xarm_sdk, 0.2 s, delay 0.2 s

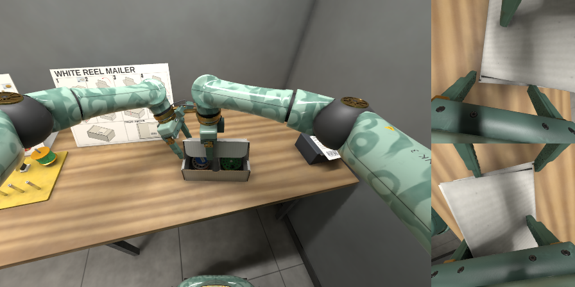R 521 20 116, -1 -1 -100, 100 0 -1, 85. L 554 114 78, -19 -36 -91, -98 11 16, 98. Base. Head 0 50. Camera 152 0 565, 64 0 -77, 0 -100 0
right.set_servo_cartesian([521.4, 19.6, 115.7, -179.6, 0.5, 90.0])
right.set_gripper_position(656)
left.set_servo_cartesian([554.1, 113.5, 77.9, 170.3, -22.2, -92.8])
left.set_gripper_position(755)
base.move(0.0, 0.0, 0.0)
head.move(0.1, 49.9)

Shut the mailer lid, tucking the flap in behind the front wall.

right.set_servo_cartesian([509.0, 21.2, 109.8, -179.5, -0.1, 90.5])
right.set_gripper_position(634)
left.set_servo_cartesian([554.8, 113.4, 71.8, 171.3, -21.8, -93.2])
left.set_gripper_position(747)
base.move(-0.1, 0.0, 0.0)
head.move(0.2, 49.9)
